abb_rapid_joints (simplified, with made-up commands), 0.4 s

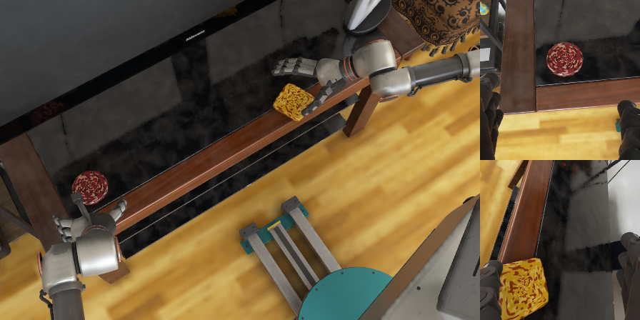R joints 63 70 -82 125 57 -30 52, 603 -247 781, 56 57 -61, 74 0 68, 126, tips 0 -75 145, 23 74 147, 0 74 147, -23 74 147. L joints 95 58 -101 87 -101 47 -79, 707 345 810, 61 -13 -78, -35 -93 -12, 126, tips 0 76 145, 23 -74 147, 0 -74 147, -23 -74 147. Torso joints 511. Base. Camera 259 308 1891, 26 -26 -93, -71 -70 0
T_ROB_R: MoveAbsJ [63.4,69.7,-81.6,125.0,56.8,-30.3,52.1], v10, fine, tool0;
T_ROB_R: g_MoveTo 126.1;
T_ROB_R: Set_thumb [0.0,-75.3,145.1];
T_ROB_R: Set_index [23.0,73.7,146.7];
T_ROB_R: Set_middle [0.0,73.7,146.7];
T_ROB_R: Set_ring [-23.0,73.7,146.7];
T_ROB_L: MoveAbsJ [94.9,58.0,-100.5,86.9,-100.6,47.2,-78.7], v10, fine, tool0;
T_ROB_L: g_MoveTo 126.1;
T_ROB_L: Set_thumb [0.0,75.7,144.9];
T_ROB_L: Set_index [23.0,-74.0,146.6];
T_ROB_L: Set_middle [0.0,-74.0,146.6];
T_ROB_L: Set_ring [-23.0,-74.0,146.6];
Set_torso [511.0];
Set_base [0.0,0.0,0.0];

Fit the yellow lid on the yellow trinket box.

T_ROB_R: MoveAbsJ [43.0,70.1,-69.4,124.9,26.9,-23.3,85.4], v300, fine, tool0;
T_ROB_R: Set_index [23.0,73.6,146.8];
T_ROB_R: Set_middle [0.0,73.6,146.8];
T_ROB_R: Set_ring [-23.0,73.6,146.8];
T_ROB_L: MoveAbsJ [89.4,58.7,-99.8,85.8,-103.9,34.0,-80.8], v80, fine, tool0;
Set_base [-0.2,0.1,0.0];
